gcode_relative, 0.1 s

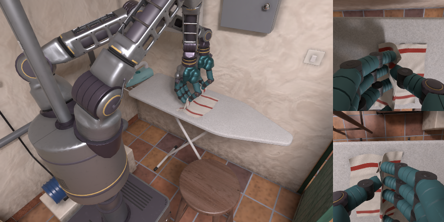R 649 -178 979, 0 4 -100, 5 100 4, 0, tips 0 -28 228, 37 -4 231, 0 0 232, -37 -4 230. L 819 -190 975, -1 -3 -100, -4 -100 3, 0, tips 0 15 230, 37 5 230, 0 -12 236, -37 3 231. Camera -275 -721 1747, 61 47 -64, 58 -81 -5

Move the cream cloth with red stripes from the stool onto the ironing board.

T1 G91 G1 X-0.1 Y-11.1 Z-10.2
T2 G91 G1 X-0.5 Y-10.9 Z-11.0
